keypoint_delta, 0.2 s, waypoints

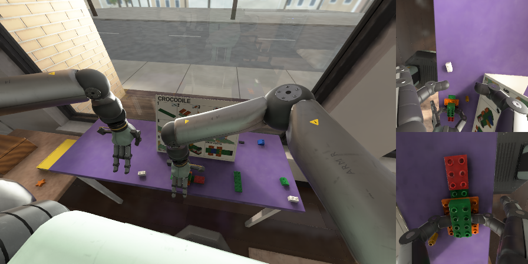R -66 595 265, 1 100 0, -16 1 -99, 26, tips 0 -24 127, 23 78 145, 0 20 128, -23 88 141. L -277 477 331, -1 100 0, 15 0 99, 43, tips 0 31 129, 23 -100 132, 0 -30 131, -23 -99 132. Base. Camera 609, 0 73 68, 100 0 0

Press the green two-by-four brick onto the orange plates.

R500503500498500486504500514t500509498i500493503m500483494r500497502 L500501501500499504498499495t500500500i500496497m500500500r500496496 B500500500
